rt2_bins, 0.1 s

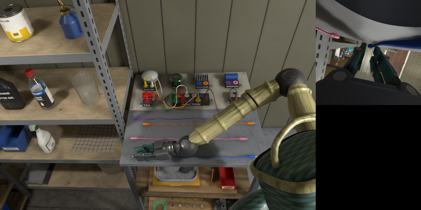R 567 338 851, 21 93 -30, -98 22 -1, 22. Base. Camera -71 274 1845, 68 -5 -73, -17 -98 -9

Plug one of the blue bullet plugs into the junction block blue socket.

0 128 128 127 128 128 128 205 128 128 128
